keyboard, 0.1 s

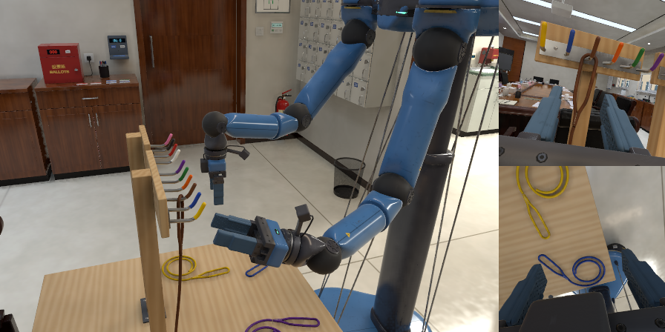R -94 551 1052, 0 100 0, -20 0 98, 94. L -48 391 600, -92 -37 -15, -17 0 99, 47. Base. Camera 773, 1 40 92, 100 -2 0

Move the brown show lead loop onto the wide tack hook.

L> d5 r2 w1
